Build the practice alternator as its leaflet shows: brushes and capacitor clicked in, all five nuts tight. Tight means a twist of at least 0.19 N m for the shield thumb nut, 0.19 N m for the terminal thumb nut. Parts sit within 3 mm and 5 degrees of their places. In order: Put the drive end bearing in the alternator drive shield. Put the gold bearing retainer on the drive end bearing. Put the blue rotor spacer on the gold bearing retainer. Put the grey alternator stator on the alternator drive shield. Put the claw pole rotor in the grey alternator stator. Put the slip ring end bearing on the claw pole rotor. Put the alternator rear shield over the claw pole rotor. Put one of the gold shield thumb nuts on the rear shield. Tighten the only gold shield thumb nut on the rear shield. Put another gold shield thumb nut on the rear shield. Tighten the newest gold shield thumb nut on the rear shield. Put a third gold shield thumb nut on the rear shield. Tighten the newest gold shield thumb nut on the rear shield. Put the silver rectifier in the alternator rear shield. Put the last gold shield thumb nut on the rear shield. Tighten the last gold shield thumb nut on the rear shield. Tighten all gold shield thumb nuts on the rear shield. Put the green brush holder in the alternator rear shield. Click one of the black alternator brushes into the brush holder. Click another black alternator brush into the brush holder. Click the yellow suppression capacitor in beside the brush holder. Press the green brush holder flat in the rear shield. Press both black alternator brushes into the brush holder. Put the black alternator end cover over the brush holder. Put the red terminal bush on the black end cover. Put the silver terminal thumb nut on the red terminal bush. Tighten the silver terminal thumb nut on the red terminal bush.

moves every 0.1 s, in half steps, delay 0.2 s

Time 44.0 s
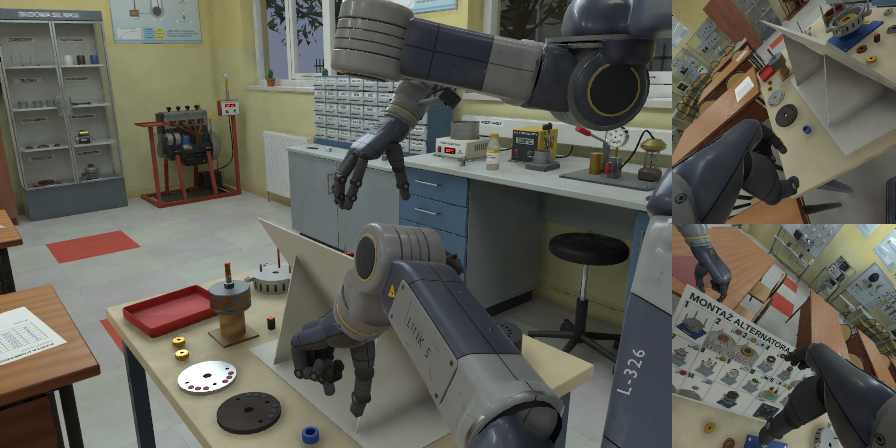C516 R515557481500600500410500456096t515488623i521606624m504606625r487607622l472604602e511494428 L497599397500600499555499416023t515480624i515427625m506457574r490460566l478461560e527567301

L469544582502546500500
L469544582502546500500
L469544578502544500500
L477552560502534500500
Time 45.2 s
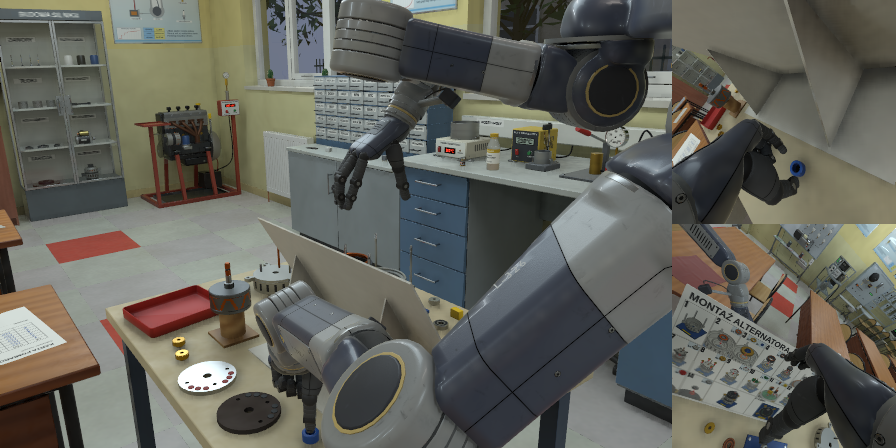C516 R515557481500600500410500456096t515488623i521606624m504606625r487607622l472604602e511494428 L486624424500600499505499400023t515480624i515427625m506457574r490460566l478461560e510560327

L502516498502500500500
L502532498
L502534498
L502526498
L502512498
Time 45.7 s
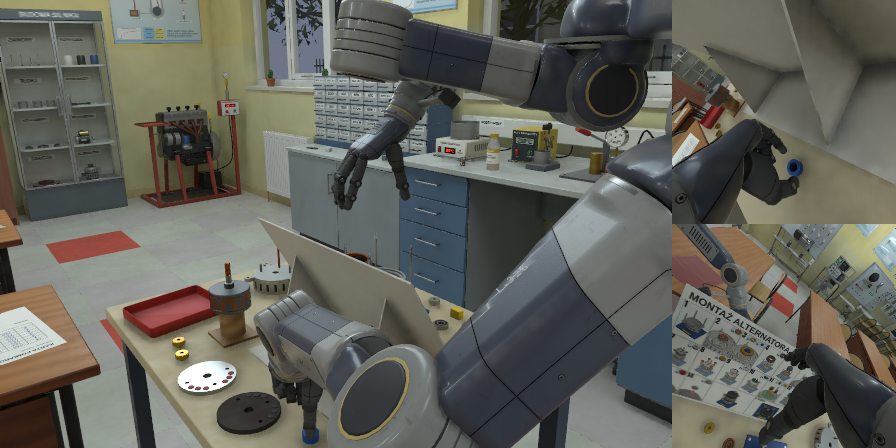C516 R515557481500600500410500456096t515488623i521606624m504606625r487607622l472604602e511494428 L486629424500600500505500400023t515480624i515427625m506457574r490460566l478461560e512562328

hold
hold
Lt500497500i500503500
Lt500489500i500511500
hold
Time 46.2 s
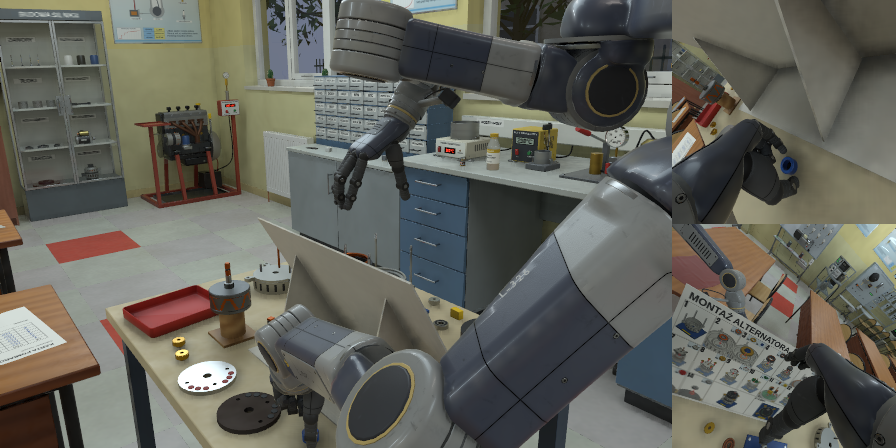C516 R515557481500600500410500456096t515488623i521606624m504606625r487607622l472604602e511494428 L486631424500600500505500400023t515480624i515427625m506457574r490460566l478461560e513563328

Lt500497500i500503500l501500499
Lt500494498i501506498m500500497r500500498l501500498
Lt501490497i502510497r500500497l501500497
L500496498m500500497r500500497
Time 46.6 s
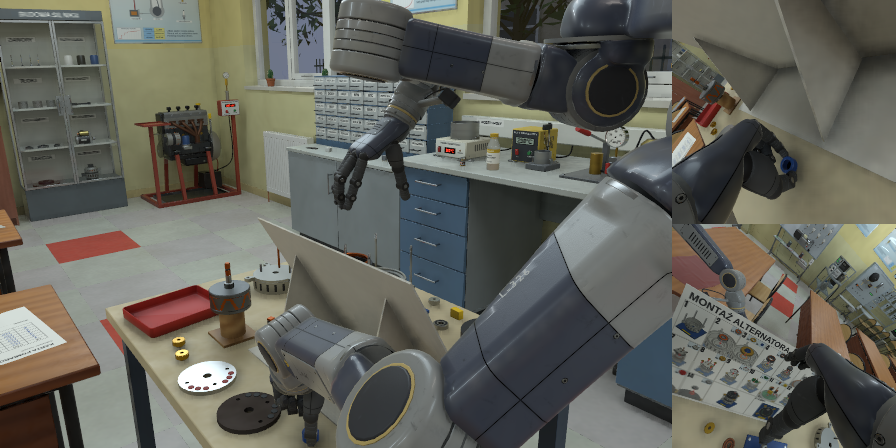C516 R515557481500600500410500456096t515488623i521606624m504606625r487607622l472604602e511494428 L486631424500600500505500400012t515472624i515434625m507457574r490460566l479461559e513563328

L500476498m500500497r500500497l501500497
L502452500m500500497r500500497
L502428500m500500497r500500497l500500498e479474486
L502412498t501491498m500500497r500500497l500500498e475468486
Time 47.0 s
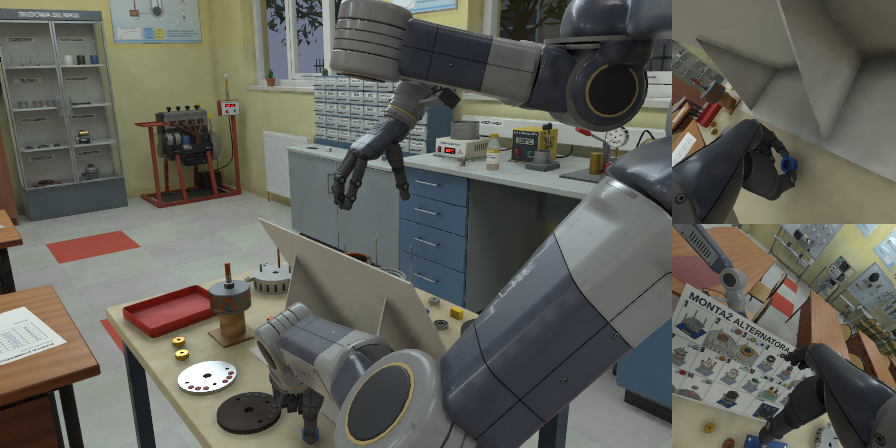C516 R515557481500600500410500456096t515488623i521606624m504606625r487607622l472604602e511494428 L486628424500600500505500400010t515471623i516436625m507457570r490460562l479461556e512561327

L502404498e475466486
L502402498m500500497r500499498l500499498e475464490
L502400498e474462494
L502400498e474460498
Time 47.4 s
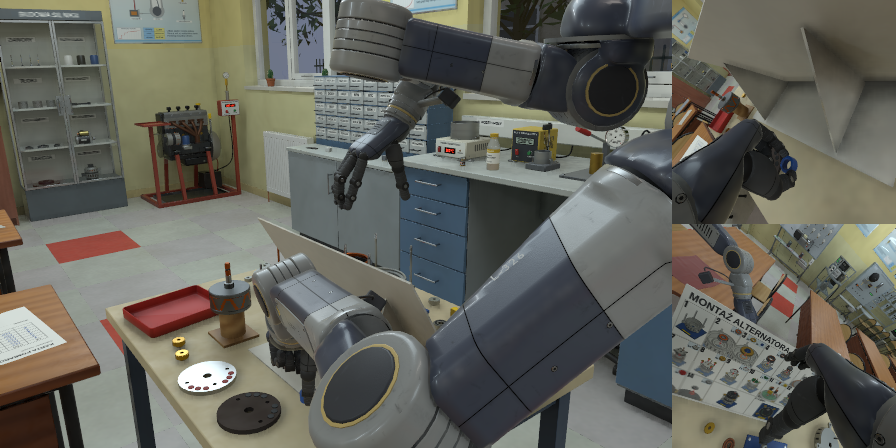C516 R515557481500600500410500456096t515488623i521606624m504606625r487607622l472604602e511494428 L486609424500600500505500400010t516471624i516436625m507457566r491460559l479461553e506554324

L502400500m500499498r499499499l500499499e474456500
L502400500e474454504
L502400498e475452506
L504402498r500499499l500499499e479454506
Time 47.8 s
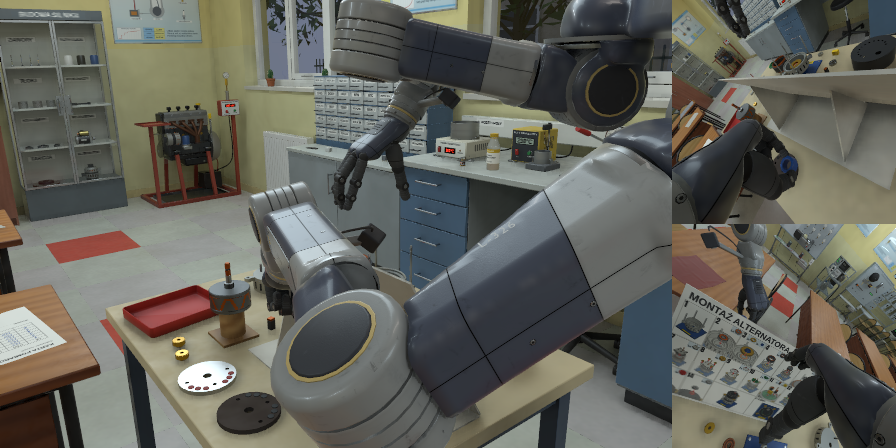C516 R515557481500600500410500456096t515488623i521606624m504606625r487607622l472604602e511494428 L485587424500600500505500400010t516471624i516436625m507456563r490459557l479460552e501545323

L504406500e481454508
L502416500e483458509
L502434498e487466507
L502456498e492476505
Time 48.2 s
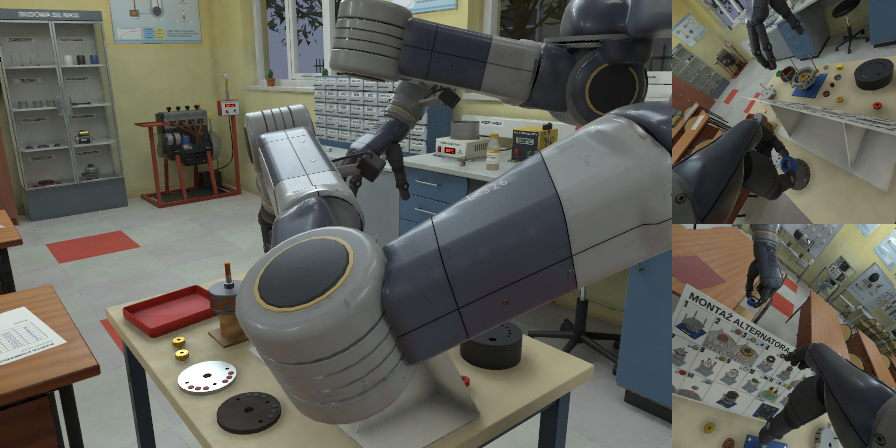C516 R515557481500600500410500456096t515488623i521606624m504606625r487607622l472604602e511494428 L486567424500600500505500400010t516471624i516436625m507456563r490458556l478458551e496535325

L502478498
hold
L502498498
hold
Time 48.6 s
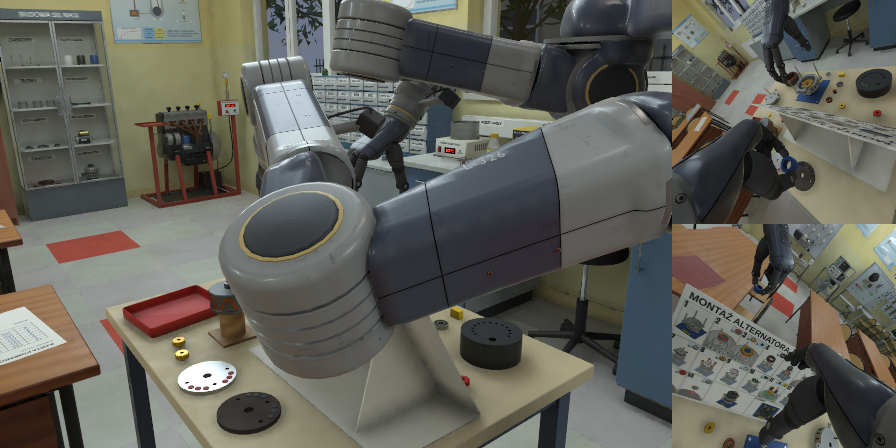C516 R515557481500600500410500456096t515488623i521606624m504606625r487607622l472604602e511494428 L486559424500600500505500400010t516471624i516436625m507456563r490458556l478458551e495532325

hold
B495498502
B486495505
B475492509
B466488513
B457485516
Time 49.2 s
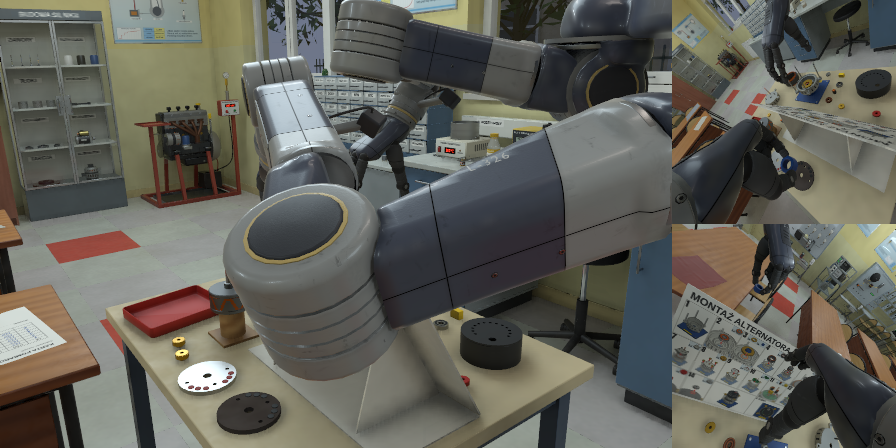C516 R516558481500600500411500455096t515488623i521606624m504606625r487607622l472604602e516494428 L488559424501600500506500400010t516471624i516436625m507456563r490458556l478458551e502531325

B450482519
Lt502491498m500499500r500499499 B444480521
B440479523
B438478523
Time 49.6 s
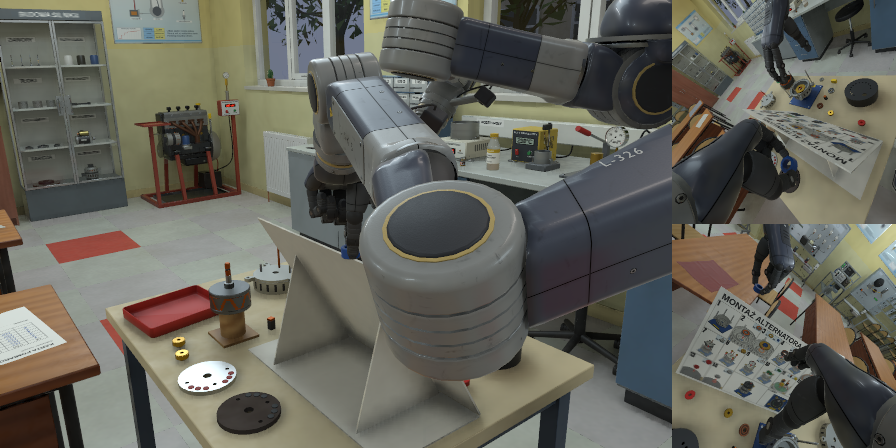C516 R533557480500600500413500451096t515488623i521606624m504606625r487607622l472604602e535494428 L508559422500600500511500401010t516471624i516436625m507455563r490458556l478458551e527531324

L502498500 B438477523
B438478523
B441479523
B445480521
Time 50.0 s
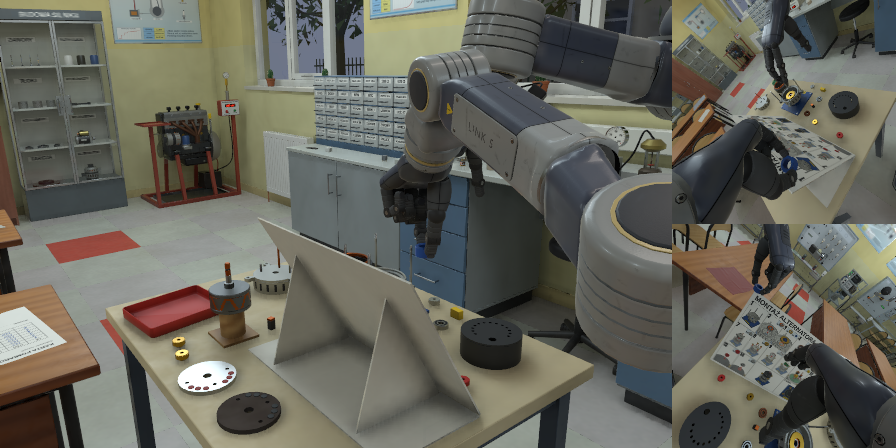C516 R554557482500600500417500445096t515488623i521606624m504606625r487607622l472604602e560494429 L533559422500600500518500402011t517471624i516436625m507455563r490457556l478458551e559531325

B451482519
B458486516
B467489512
B477492508
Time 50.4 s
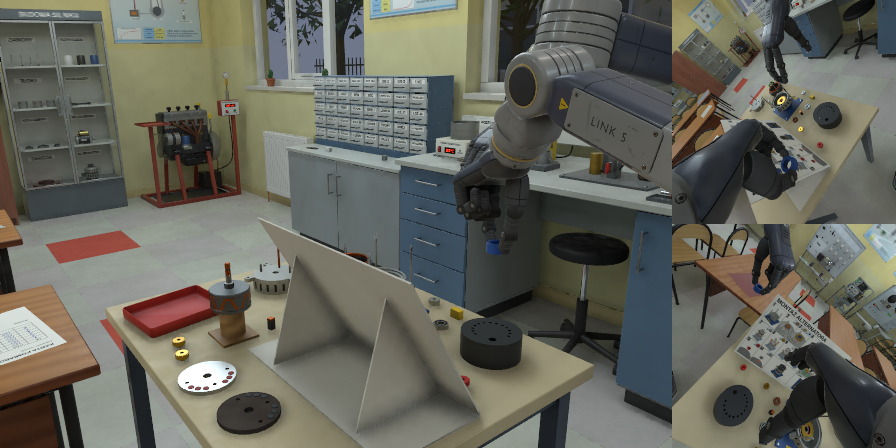C516 R572557484500600500420500439096t515488623i521606624m504606625r487607622l472604602e580495431 L555559423500600500524500403011t517471624i516436625m507455563r490457556l478458551e585531328

B487495505
B495497503
B498494502
B497487503
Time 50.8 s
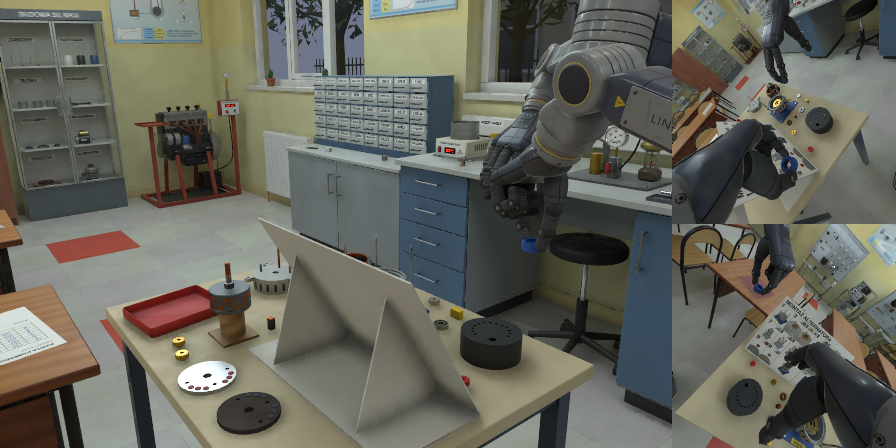C516 R579557485499600500422500438096t515488623i521606624m504606625r487607622l472604602e586495432 L563559424500600500526500403011t517471624i516436625m507455563r490457556l478458551e593531329

B494478505
B491470506
B489463508
B487457510
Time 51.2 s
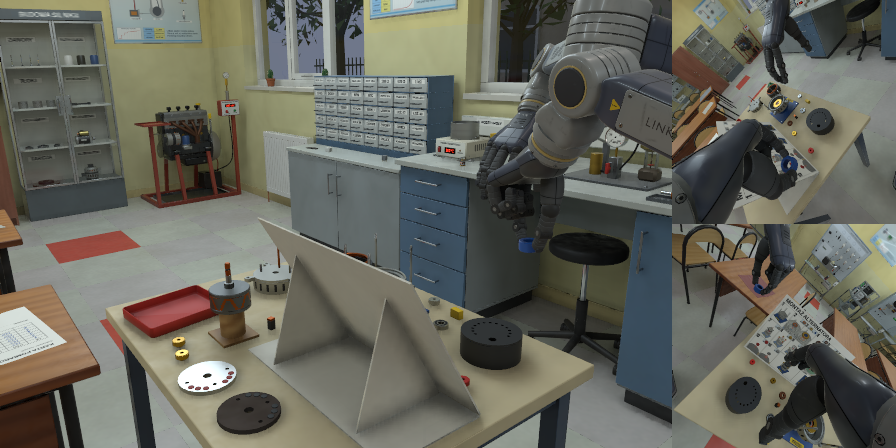C516 R578557488500600501422500437096t515488623i521606624m504606625r487607622l472604602e587494437 L563559426501600501527500404011t517471624i516436625m507455563r490457556l478458551e595531334

B486451511
B485446512
B484442513
B483439514
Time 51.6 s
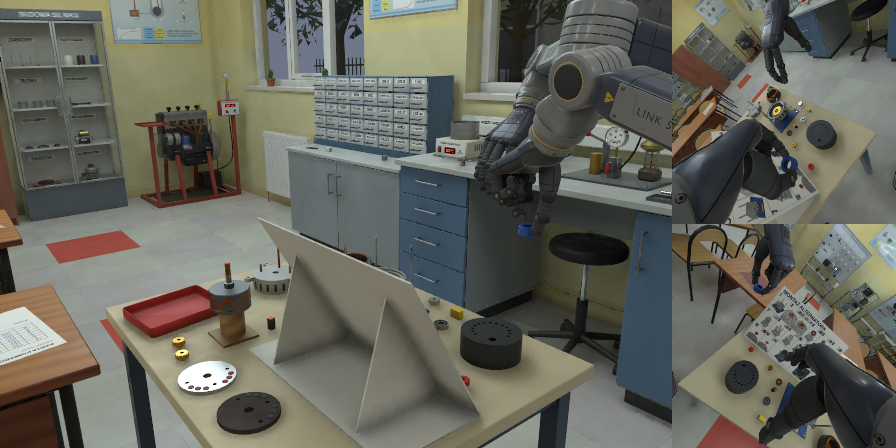C516 R581557505500600500424500435096t515488623i521606624m504606625r487607622l472604602e590494453 L567559443500600500530500405011t517471624i516436625m507455563r490457556l478458551e601531350

B482437515
B482435515
B482435514
B482437514
